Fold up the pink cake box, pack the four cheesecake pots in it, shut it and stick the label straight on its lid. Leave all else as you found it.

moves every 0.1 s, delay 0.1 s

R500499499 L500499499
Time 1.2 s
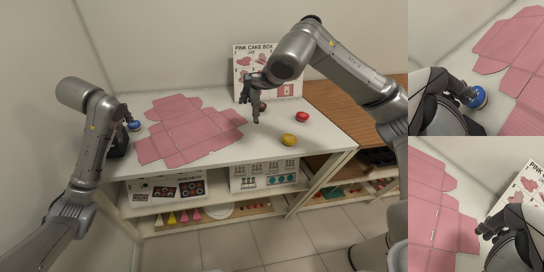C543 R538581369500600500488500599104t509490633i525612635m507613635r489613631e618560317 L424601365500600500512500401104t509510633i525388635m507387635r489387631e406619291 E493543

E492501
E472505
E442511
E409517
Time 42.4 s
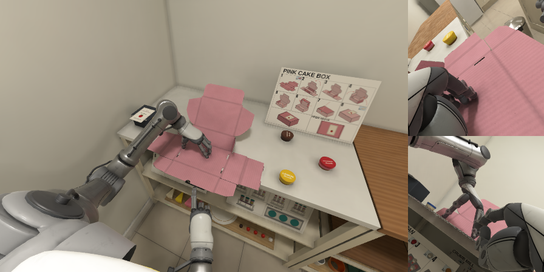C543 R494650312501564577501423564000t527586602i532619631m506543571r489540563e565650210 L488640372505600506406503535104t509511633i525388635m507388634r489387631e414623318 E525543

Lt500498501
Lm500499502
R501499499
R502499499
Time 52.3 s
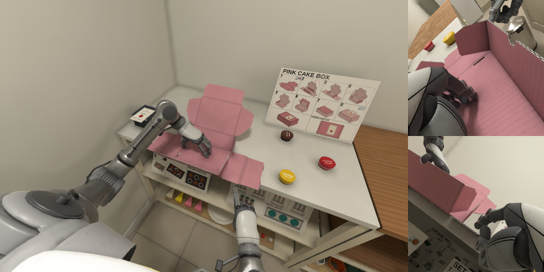C543 R530656316507563578505422562000t527586602i531619631m506543571r489540563e592643207 L488640373506600507407503535104t509511632i525387635m506387635r489387631e414623319 E525543

R506507528504498500500
R508491526499495500500
R507477520495490500500
R505469516492487501500e528486516 Lm500494501
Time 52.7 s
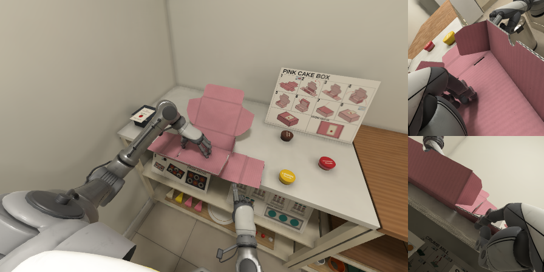C543 R532657327504559581502419559000t527586602i531616632m506543571r489540563e597641215 L488640373506600507406503535104t509511632i525387635m505387635r489387631e414623319 E525543

R499466516490486500500e527484523
R492468516489487499500i500504499e524483532 Lm501494501
R489475514490489499500
R490483511492492500500i501505498 Lm501494501
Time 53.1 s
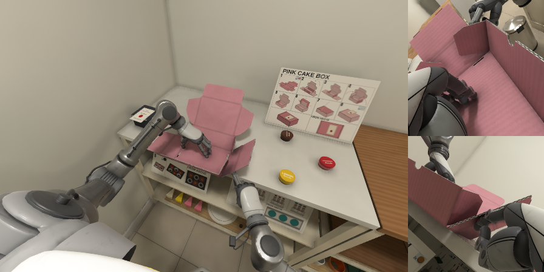C543 R530644333490570571489428569000t527586602i530616632m506543571r489540563e607634227 L488640373506600507406503535104t509511632i525387635m506387635r489387631e414623319 E525543

R496491503495496503500
R503497495499500507500i502506498
R509501490501503512500 Lm501495501
R512503489502504516500i502503499
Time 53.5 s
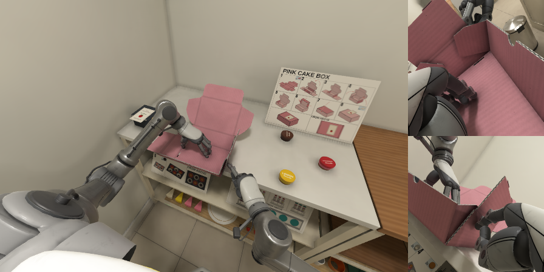C543 R529641333482573566491432572000t527586602i530620631m506543571r489540563e608634224 L488640373506600507406503535104t509511632i525387635m506387635r489387631e414623318 E525543

R511503491503505518500i502502499e486513462
R509503493503505519500i502502499 Lm502495501
R506503494502505519500
R504503495502505519500
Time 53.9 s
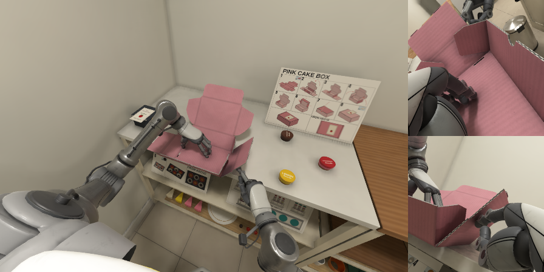C543 R533642329468564570515430570000t527586602i532622630m506543571r489540563e600639209 L488640373506600507406503535104t509511632i525387635m506387635r489387631e414623319 E525543

R502501496503505518500i500498500e469514473
R501501497503505518500i499497501e469512477
R500500498502505519500
R500500498502505519500i499499501
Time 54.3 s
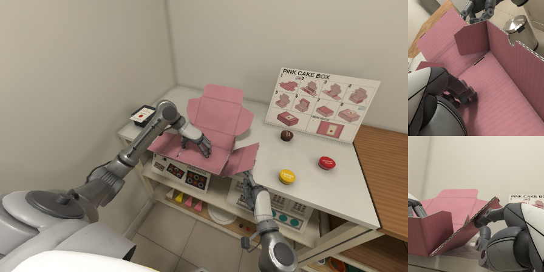C543 R534642327458551575538435566000t527586602i532620631m506543571r489540563e587644199 L488640373506600507406503535104t509511632i525387635m506387635r489387631e414623319 E525543

R500500498503505519500e478506488
R499500499502505518500
R500500499502504514500
R500500499501502510500
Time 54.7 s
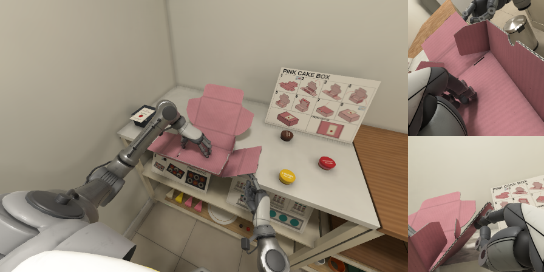C543 R533641327452536580559446560000t527586602i531619631m506543571r489540563e580646195 L488640373506600507406503534104t509511632i525387635m506387635r489387631e414623319 E525543

R500500500501501505500
R500500501
Lm502496501
hold
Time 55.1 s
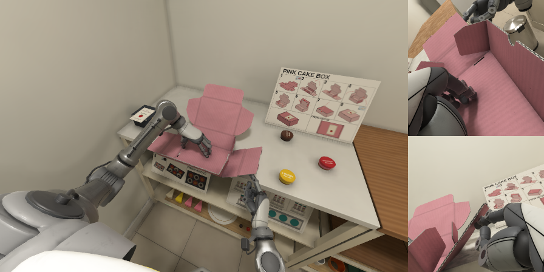C543 R533640326451532581563449559000t527586602i531619631m506543571r489540563e580646195 L488640373506600507406503534104t509511632i525387635m506387635r489387631e414623319 E525543

hold
Rt498493509i499499501m500499503r500500501
Rt493469527i497497502m500500523r500495512
Rt488443533i495494503m500527555r499510548
Rt486426522i495494503m501562558r498550565
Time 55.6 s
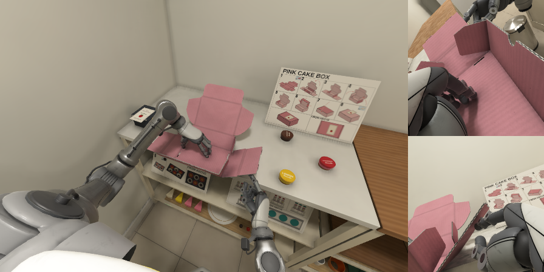C543 R533640326451532581563449559009t520555628i528616633m505545601r489535584e580646195 L488640373506600507406503534104t509511632i525387635m506387635r489387631e414623319 E525543

Rt490443507r500569549
Rt495465498m501540508
Rt497481496m500518500r501522500
Rr500513498
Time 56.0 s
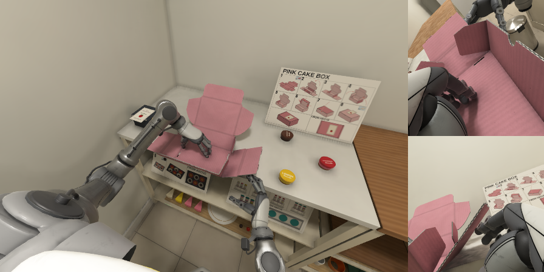C543 R533640326451532581563449559100t509495635i525612635m506609636r489604633e580646195 L488640373506600507406503534104t509511632i525387635m506387635r489387631e414623319 E525543

L500514498
Rr500506499 L500508499
L500499499499500502500m503497501
L500485500499498502500
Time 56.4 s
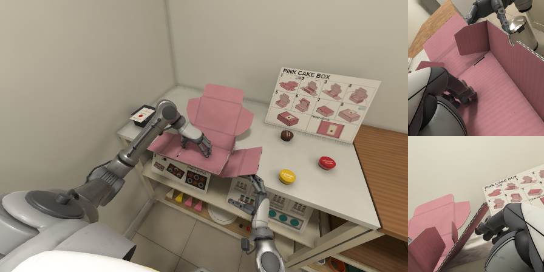C543 R533641326451532581563449559104t509490633i525612635m506613635r489613631e580646195 L488640373506600506406503534104t509510632i525387635m507386636r489387631e414623318 E525543

L497472502500497501500m501499500e492485512
L485469506499493499500t500502500m498502499e479480508
L473477509498488497500t499503500m498503499e475486498
L464485513498484495500
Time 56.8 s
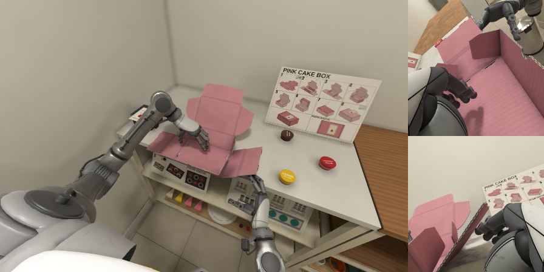C543 R533640326451532581563449559104t509490633i525612635m506613635r489613631e579646194 L483630374506600505404504527104t509508633i525387635m508385636r489387631e409618321 E525543

L461489515498482494500t500501500m499501500
L459490516497482494500
L459490515497482494500
L461491516498482494500
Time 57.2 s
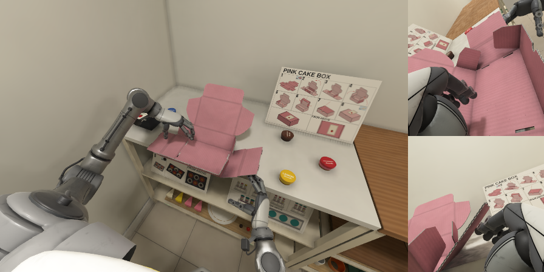C543 R533641326451532581563449559104t509490633i525612635m506613635r489613631e580646194 L465624382515599504401515497104t509510633i525387635m506387635r489387631e397616313 E525543

L464492517497482495500e490502489
L475496523495482496500
L488501529493482497500
L499505535492483499500
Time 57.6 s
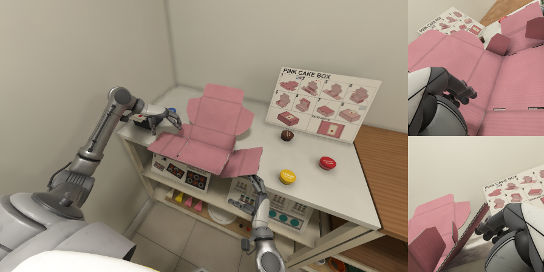C543 R533640326451532581563449559104t509490633i525612635m506613635r489613631e580646194 L454623392521598501407520470104t509510633i525387635m506387635r489387631e396616312 E525543

L506508539491484499500
L510509540491483499500
L511509540491483500500
L511509537491485500500
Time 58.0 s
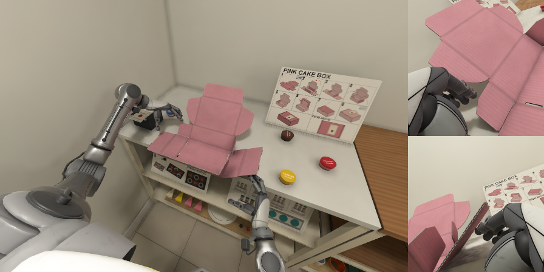C543 R533640326451532581563449559104t509490633i525612635m506613635r489613631e580646194 L457627409524597491417515446104t509510633i525387635m506387635r489387631e404613322 E525543

L511510531491489499500
L514511516489496498500
L517512502488504498500
L517512493489510496500
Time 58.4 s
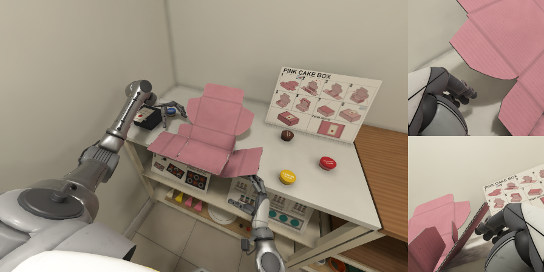C543 R533640325451532581563449559104t509490633i525612635m506613635r489613631e580646194 L462632416527593476421507439104t509510633i525387635m506387635r489387631e413608331 E525543

L515510488491512494500
L512507484494514492500
L508505482497514491500
L505504482500511491500
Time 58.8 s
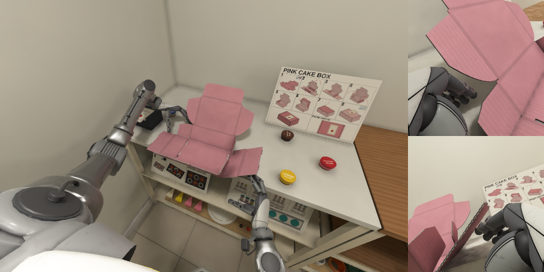C543 R533640325451532581563449559104t509490633i525612635m506613635r489613631e580646193 L467636410531587462412511454104t509510633i525387635m506387635r489387631e418606334 E525543

L503505483502507492500
L502505486503504495500
L501507490502501498500
L501507494
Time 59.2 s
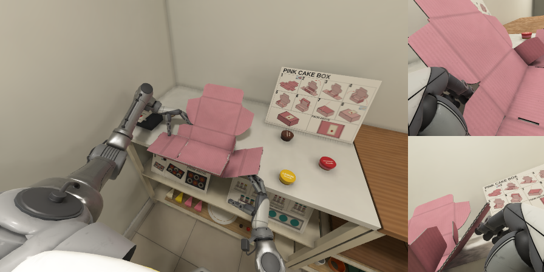C543 R533640326451532581563449559104t509490633i525612635m506613635r489613631e580646194 L468636406534586462410518462104t509511633i525387635m506387635r489387631e417609333 E525543

L501507496500499498500
Lt500498501
hold
R500498499 Lt500497501
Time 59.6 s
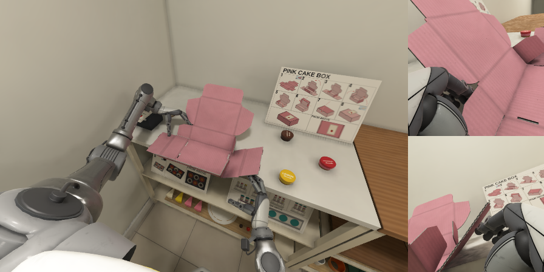C543 R533641326451532581563449559104t509490633i525612635m506613635r489613631e580646194 L468636405532587463409518462104t508512632i525387635m506387635r489387631e416609332 E525543

R498493500 L500507495502499496500t500496501
R496487502500499500500 L500506493504498495500
R494478504 L499505491506498494500
R492470506500499500500m500499500e489503511 L499505491508498493500t501495501
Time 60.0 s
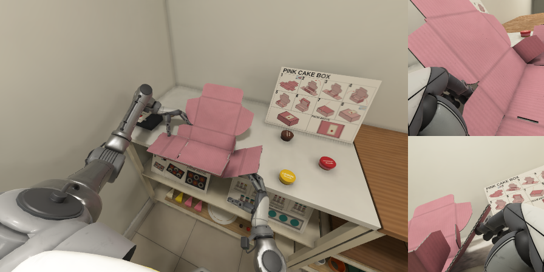C543 R531635327450532580562449560104t509490633i525612635m506613635r489613631e576647195 L468636404534588468410521462104t509511633i525387635m506387635r489387631e414612329 E525543

R489469508e494503519 L499505492510498492500
R486472511501501499500t500502500i500499500m500498500r500498500e494503524 L500505492510498492500t501496501
R482480514502503497500 L501505493510499492500
R480486516503505496500t500503500i500498500m500498500 L501505494510499491500
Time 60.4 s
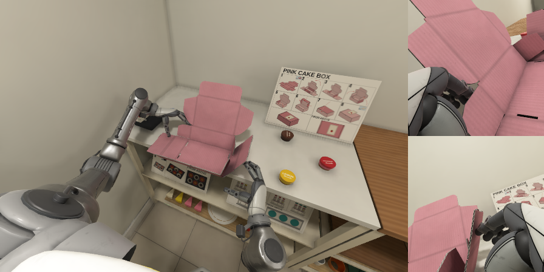C543 R525624332451532581562447558103t509492633i524610635m506611635r489611631e572649204 L467635403539590481411531466104t509510633i525387635m506387635r489387631e411616324 E525543

R481493516503504495500m500499500r500497500 L501506494510499491500
R485496514502502494500t500508502i500496501m500497500r500494500 L501506494510499491500
R490498512502500493500t500518503i500490502m500494501 L502506495510500491500m501500500e505518482
R494499510502499493500t500521502i500488502m500494501r500495500 L502507495511500491500
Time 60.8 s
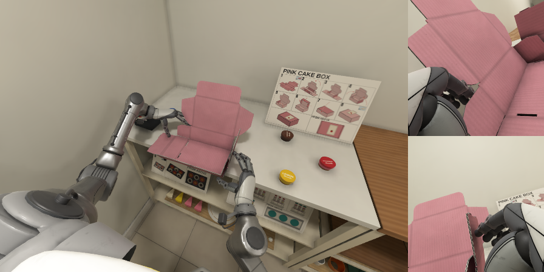C543 R519622338457533584559440554090t510501635i524605636m506607635r489606631e566650212 L467633402545589495414542471104t509511633i525388635m506387635r489387631e411621318 E525543

R495500510501499493500t500527500i500485502m500493501e506499515 L502507496511500491500
R494500509501499494500t499520499m500495500 L502507496510500491500t501495501
R495500508501499495500t499509498i500494499m500496499 L502508497508501492500
R496500506501499496500t498502498i500493498m500493499r500496500 L503509498506501493500
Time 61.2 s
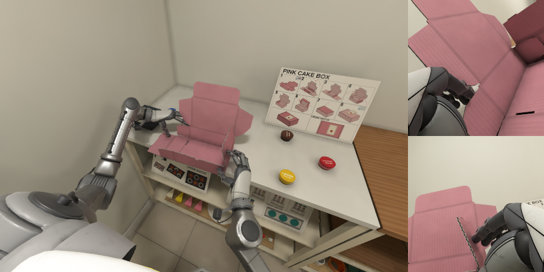C543 R517622342459535584553434553060t514521636i524595637m506600636r489603631e568649217 L466632401549587507416549477104t509510632i525389635m507388636r489387631e410625314 E525543

Rt499502498i501489498m500488499r500493500
Rt499500499i501492499m500491500r500490500 L504509500i500498499m500499499
Rt499500499r500490500
Rt499501500i501496500r500490500
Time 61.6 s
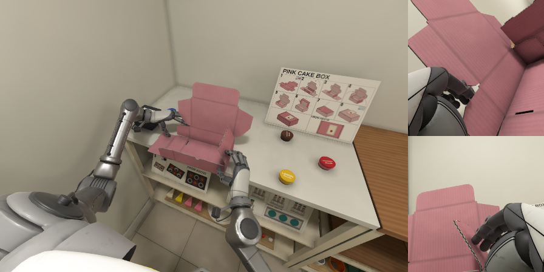C543 R517622343460536584552433553055t513519634i524591636m506589635r489592631e568649218 L466632401550586508416550478104t509510632i524390635m507387635r489387631e410626313 E525543

Rt499500500i501497500 Li501495499
Rt499499500i501498500m501501500
Rt499498500 Li501496499
Rt499498500 Li501497499m500500501
Rt500498500i500498500m500501500
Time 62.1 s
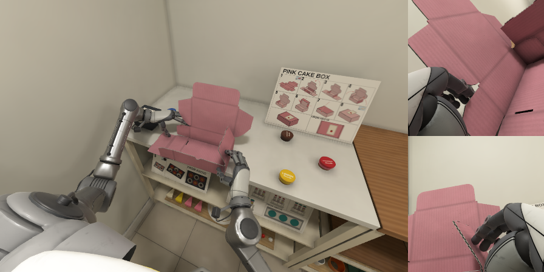C543 R517622343460535584552433553057t513517634i524591636m507590635r489586631e568649218 L466632401550586508416550478104t509510632i525387635m507387635r489387631e410626313 E525543

Rt500498500i500499500
Rt499498500 Lm500501500
Ri501499500m500501500 Li500497499
R500501501500498499500t499496500i501501500m500503500r500504500
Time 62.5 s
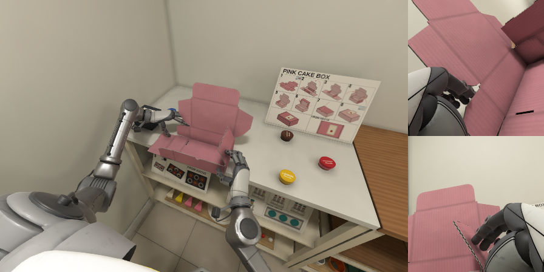C543 R517622343460535584552433553060t513515634i524591635m507590635r489586631e568649218 L466632401550586508417551478104t509510632i525388635m507388636r489387631e410626313 E525543

R500501503500496498500t499497500i501500500m500501500
R500501505500493496500t499494500i501503500m500503500r500508500
R500501506501492495500t500497500i501500500m500501500r500504500 Li500497499m500499500
R501501506501491494500t499495500i501503500m500504500r500506500
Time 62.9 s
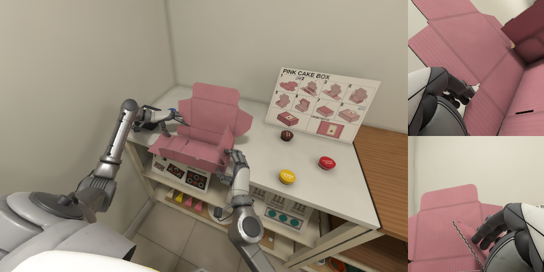C543 R517622344456536582545430555068t512510634i524594635m507593635r489593631e573648221 L466632401550586508417551478104t509510632i525388635m507388636r489387631e410626313 E525543

R500501506501490494500t500498500i501501500m500501500r500502500
R499500506501489494500
R499500505500488494500m500498500r500498500
R498501504499487494500t500506500i500496500m500499500r500495500e533486518
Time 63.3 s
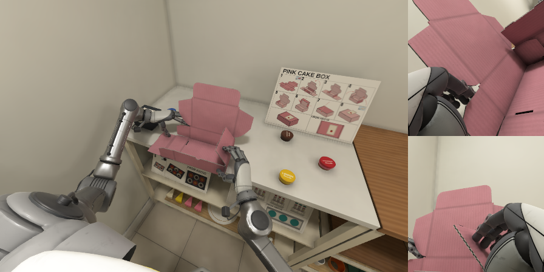C543 R516622346448539576531426560074t511506634i525596635m507595635r489595631e584645226 L466632401550586508416550478104t509510632i525387635m506387636r489387631e410626313 E525543

R497502503499486494500t501509500i500495500m500498500r500495500e533484519
R497501503499486495500t501509500r500496500
R497501502499487495500t500508500i500497500m500496500r500497500
R497501502499490496500t500508500i500497500m500494500r500497500
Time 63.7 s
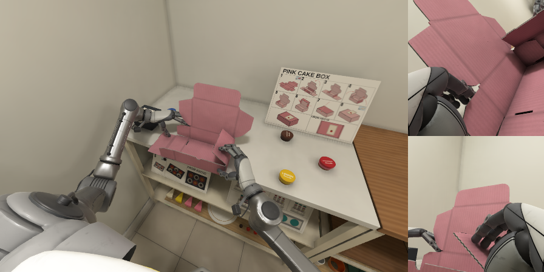C543 R515623346438544564513425565068t512510634i525592635m506595635r489590631e596639233 L466632401550586509416550478104t509510632i524387635m506387636r489387631e410626313 E525543

R497501502499493498500t500507500i500497500m500496500r500499500
R499500501499496499500t500507500i500496500m500496500
R499500501t500508500r500499500 Li501498499
Rt500507500i500497500m500496500
